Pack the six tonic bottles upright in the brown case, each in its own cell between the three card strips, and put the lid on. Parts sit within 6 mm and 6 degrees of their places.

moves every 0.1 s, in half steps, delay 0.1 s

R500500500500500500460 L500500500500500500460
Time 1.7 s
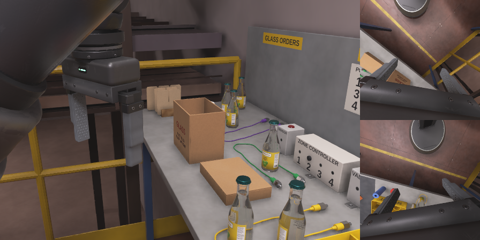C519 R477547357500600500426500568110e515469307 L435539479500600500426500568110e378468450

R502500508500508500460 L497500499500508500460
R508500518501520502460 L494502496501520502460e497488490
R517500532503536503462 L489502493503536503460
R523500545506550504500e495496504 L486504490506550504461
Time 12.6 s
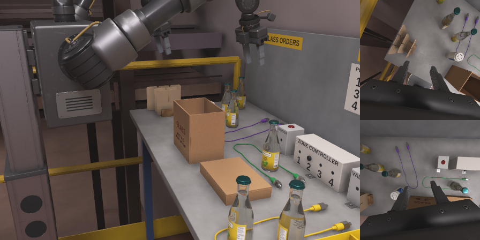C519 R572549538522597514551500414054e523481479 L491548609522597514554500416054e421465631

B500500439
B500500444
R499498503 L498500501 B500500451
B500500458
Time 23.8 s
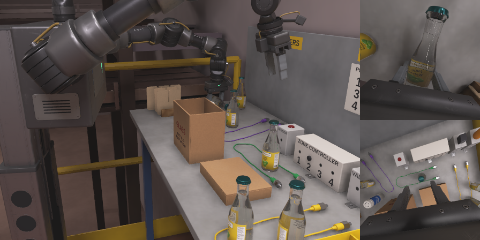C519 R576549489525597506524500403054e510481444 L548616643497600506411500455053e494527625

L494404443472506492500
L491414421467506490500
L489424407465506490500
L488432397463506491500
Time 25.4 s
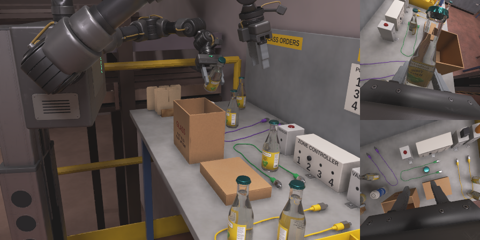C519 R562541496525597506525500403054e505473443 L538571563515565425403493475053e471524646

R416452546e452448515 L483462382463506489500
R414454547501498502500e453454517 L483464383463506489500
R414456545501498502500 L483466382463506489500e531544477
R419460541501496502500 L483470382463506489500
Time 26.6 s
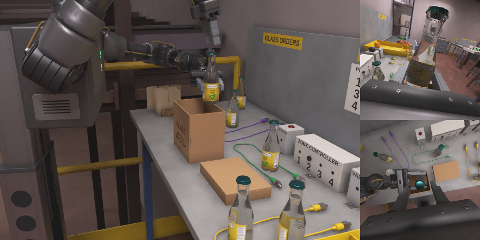C519 R530527514525597508528500404054e488457450 L530562508511509401401500489053e486553630

hold
hold
hold
hold
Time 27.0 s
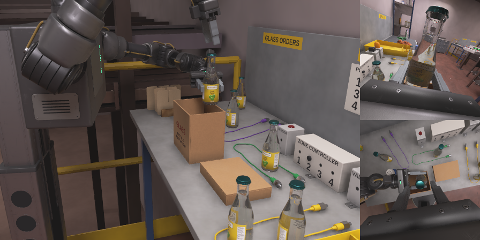C519 R530527514525597508528500404054e488457450 L530563508511509401401500489053e486554630

hold
L498498501
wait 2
R498516501500498500494
R499534503
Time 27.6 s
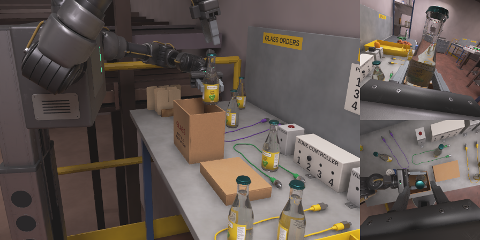C519 R530527514525597508528500404054e488457450 L530563508511509401401500489053e486554630

R499546503
R499546503
R498536501
R497524499
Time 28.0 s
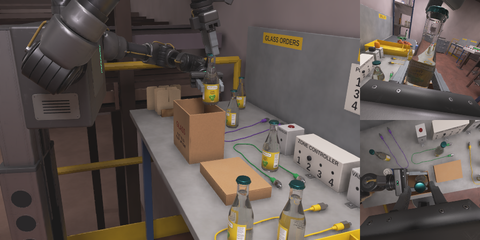C519 R530536514524597508529500404048e492460449 L530563508511509401401500489053e486554630

hold
hold
hold
R500500500500500500460
R500500500500500500460
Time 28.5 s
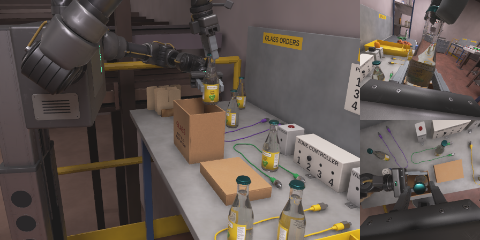C519 R530538514525597508529500404048e493461449 L530563508511509401401500489053e486554630

R498500501500500500460
R498500501499500498462
hold
hold
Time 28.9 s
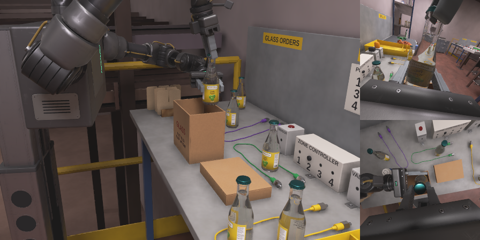C519 R530539514525597508529500404030e493461449 L530563508511509401401500489053e486554630

hold
hold
L500500500498500501533
hold
R500498500500500500500 L498500501
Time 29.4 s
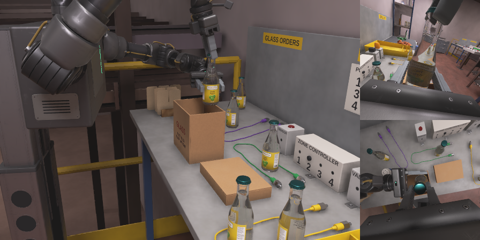C519 R530539514525597507529500404030e493461450 L530563508511508401401500489064e486554630

hold
hold
hold
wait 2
L499500509
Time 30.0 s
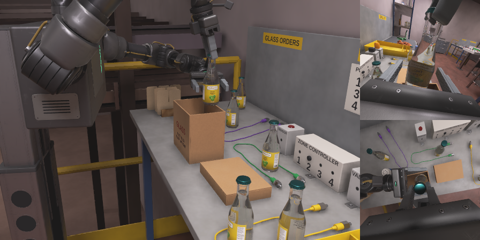C519 R530539514525597507529500404030e494462450 L530563508511508401401500489086e486554630

L495498525
L493494549
L489492571
L501486588511498503500
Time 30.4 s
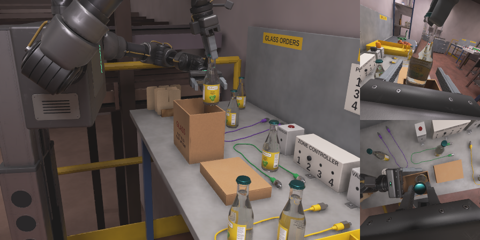C519 R530539514525597508529500404030e494462450 L529562515512508401401500488086e483553634

L518478593530494507500
R497498499 L537480595544490511500
L549496598548488512500
L554512602549488514500
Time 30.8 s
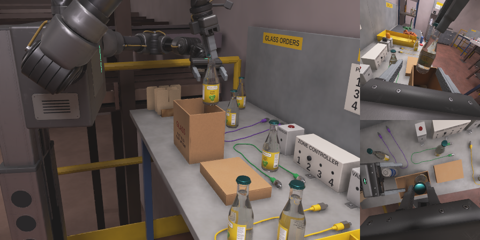C519 R530539514525597507529500404030e494462450 L534559534515529406401498483086e475541643

L557522605549488514500e506414498
L558526607550488513500e516416484
L557528605550488513500
L555530604550488513500
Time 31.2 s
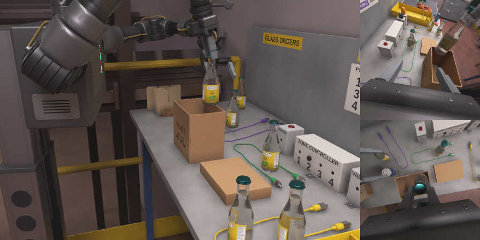C519 R530539514525597507529500404030e494462449 L545563555518560422404496474086e476525643

L555530606550488513500
L555530604550488511500
L552532601548490512500
L542532585541492510500
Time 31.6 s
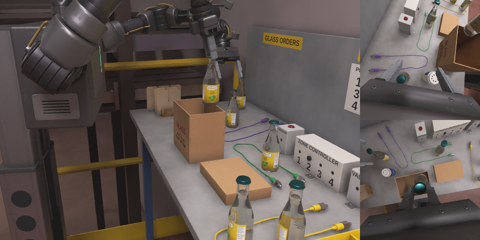C519 R530539514525597507529500404030e494462450 L556569577518583447406498465086e482512635

L531532562532494507500
L518528536522496503500
L509522516511498503500
L501512504
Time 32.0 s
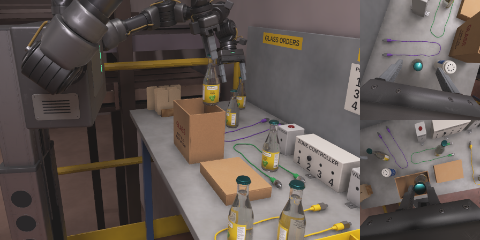C519 R530539514525597507529500404030e494462450 L562575588515592465408500461086e489507626

hold
hold
L499500498
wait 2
R501514497 L499516498
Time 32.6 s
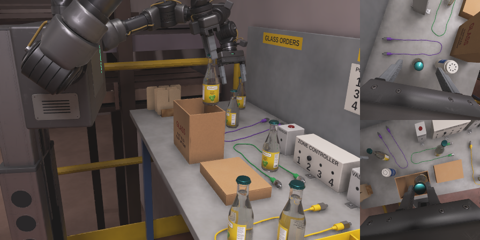C519 R530539514525597507529500404030e494462450 L562576588515593465408500461086e490507625

R503536495 L501532497
R504564492 L501546497
R506582494e535536503 L502548499
R507600496e541546510 L500538500
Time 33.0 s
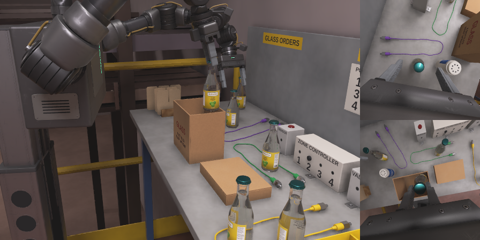C519 R530544514525596508529500404030e497465449 L562580588515593465408500461086e491510625

R505608496e544556513 L500524500499500498460
R501612496e547562516 L500510500499500498460
R499606496e542562518 L498504501500500500460
R501592497e535556516
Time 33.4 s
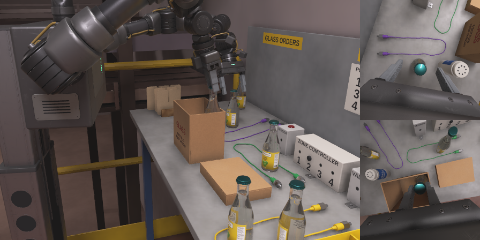C519 R532567513525596508529500404030e506476451 L562588588515592465408500461086e491514626

R499574498e526548515 L497500499500500500460
R499552498e518532509 L499498498500500500460
R497534499 L498498501500500500460
R498518501 L498498501500500500460
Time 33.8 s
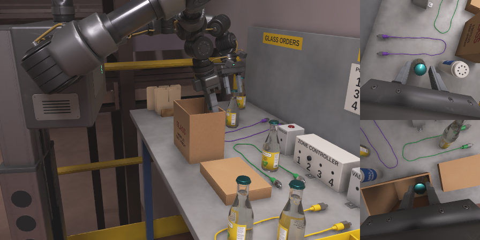C519 R532584512525597508529500404030e512486454 L562588588515593465408500461046e491514626

R498508501 L498498501500500500468
hold
R499504498501500502510
R499504498501500502505
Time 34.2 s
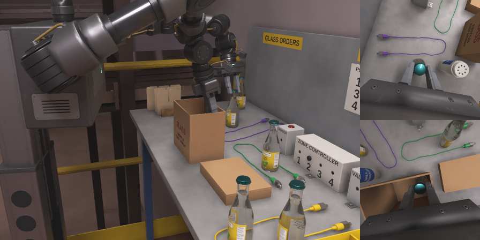C519 R532586513525597507529500404030e513487455 L562588588515593465408500461030e491514626

hold
hold
hold
hold
hold
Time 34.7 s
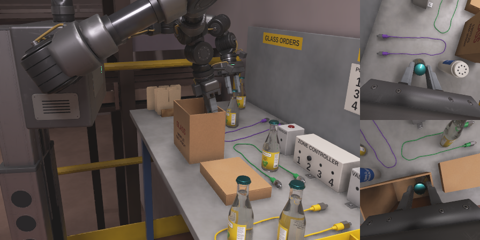C519 R532587513524597507529500404035e513488454 L562588588515593465408500461030e491514626

L499498498
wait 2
R499482498 L499480498
R499462496 L499462498
R499438485 L497436497
R498430467499500498540 L494418494502502499500
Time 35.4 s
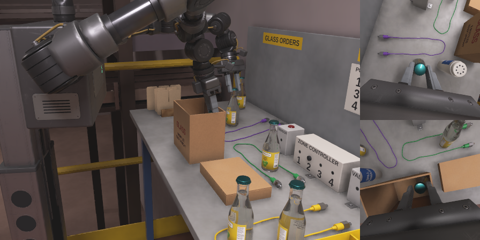C519 R532583512524597508529500404035e512485453 L562585588515593465408500461030e491512626

R500440435501498497540 L486402482502504499500
R501460405501496497540e485466402 L475400468499504498500
R505476387501496497540e484478387 L464408453499504498500e473440500
R505484385501496497500e481488384 L454418443500504500500e470440499
